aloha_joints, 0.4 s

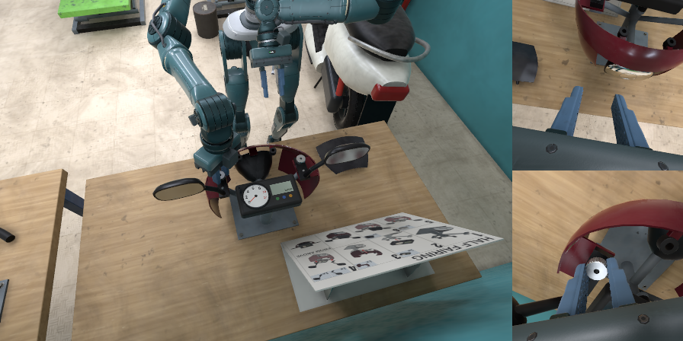R joints 69 22 -52 47 -131 92 155, 642 -282 220, 11 -8 -99, -65 75 -13, 24. L joints 79 2 -95 106 -141 96 101, 429 -82 258, 64 -3 -77, -5 -100 0, 36. Torso joints 482. Base. Camera 947 -269 786, -46 12 -88, 24 97 1
[1.374, 0.033, -1.664, 1.850, -2.465, 1.672, 1.762, 0.33, 1.200, 0.392, -0.906, 0.828, -2.278, 1.607, 2.703, 0.21, 0.482, 0.000, 0.000, 0.000]

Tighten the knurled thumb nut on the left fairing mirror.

[1.373, 0.033, -1.665, 1.849, -2.465, 1.671, 1.761, 0.33, 1.200, 0.394, -0.907, 0.836, -2.283, 1.607, 2.708, 0.33, 0.482, 0.000, 0.000, 0.000]
